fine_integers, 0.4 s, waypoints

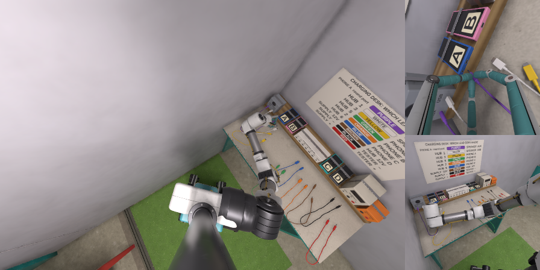R 685 -381 44, 46 -61 -65, -38 52 -76, 3, tips 0 -6 198, 9 3 199, -8 3 199. Base. Camera 31 7 1142, 35 9 -93, 24 -97 0
68487,-38077,4438,-8282,24955,-11572,338,0,-571,19828,949,341,19872,-805,264,19937,0,0,0

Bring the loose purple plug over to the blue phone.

68441,-37960,5424,-10475,23447,-11002,0,0,-465,19820,434,274,19760,-283,146,19781,-8,10,-2
